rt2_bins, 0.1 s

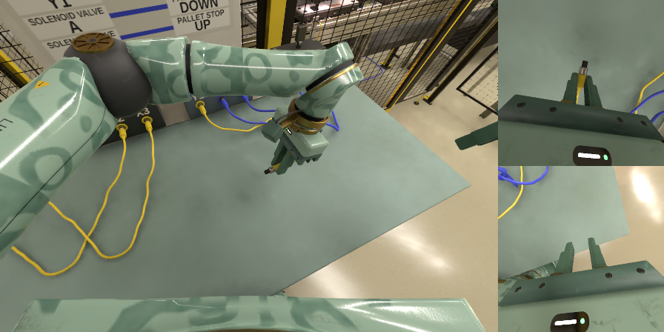R 386 -385 184, 26 8 -96, 26 -97 -1, 28. L 409 -69 69, -11 24 -97, 91 42 0, 13. Base. Head 0 57. Camera 160 -1 452, 54 0 -84, 0 -100 0

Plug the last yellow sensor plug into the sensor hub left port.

0 128 128 128 128 128 128 191 129 148 133 129 128 109 254 128 128 128 128 128
